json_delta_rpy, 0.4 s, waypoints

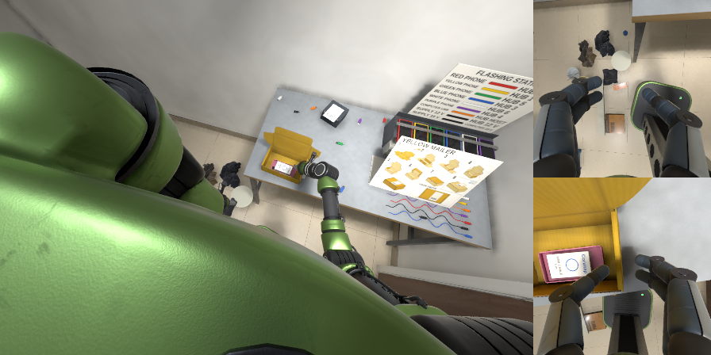R 510 52 918, 33 4 -94, 13 -99 0, 35, tips 0 -27 145, 12 26 146, -12 26 146. L 192 319 944, 35 18 -92, 14 -98 -14, 55, tips 0 37 146, 12 -35 147, -12 -35 147. Base. Head 30 69. Camera 82 29 1815, 31 18 -93, 50 -86 0

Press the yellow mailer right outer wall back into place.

{"right": {"position": {"x": 14.4, "y": 7.5, "z": -49.8}, "rotation": {"roll": -0.2, "pitch": 2.8, "yaw": 0.1}, "thumb": {"thumb_x": 0.0, "thumb_y": -0.9, "thumb_z": 0.1}, "index": {"index_x": 0.0, "index_y": -0.1, "index_z": 0.1}, "middle": {"middle_x": 0.0, "middle_y": 0.3, "middle_z": 0.1}}, "left": {"position": {"x": -0.5, "y": -0.2, "z": 0.0}, "rotation": {"roll": 0.1, "pitch": -0.1, "yaw": 0.0}, "grip": 0.44, "thumb": {"thumb_x": 0.0, "thumb_y": 0.4, "thumb_z": 0.7}, "index": {"index_x": 0.0, "index_y": -0.4, "index_z": 0.3}, "middle": {"middle_x": 0.0, "middle_y": -0.1, "middle_z": 0.1}}, "base": {"forward": -0.1, "left": 0.0, "turn_left": 0.0}, "head": {"pan": -0.1, "tilt": 0.0}}
